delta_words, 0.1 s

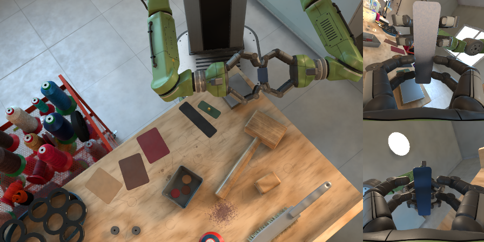R 126 825 450, 100 0 5, 4 50 -86, 48, tips 18 -32 131, 18 32 131, -18 32 131, -18 -32 131. L 130 878 481, -100 0 -5, -5 -50 86, 32, tips 18 25 130, 18 -23 130, -18 -23 130, -18 24 130. Camera 1051, -10 92 37, 99 11 0

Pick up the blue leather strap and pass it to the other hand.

R right 12 away 1 tipaway 0t500500501i500500501m500500501r500500501 L right 0 close 15t500498500i500504499m500504498r500495498
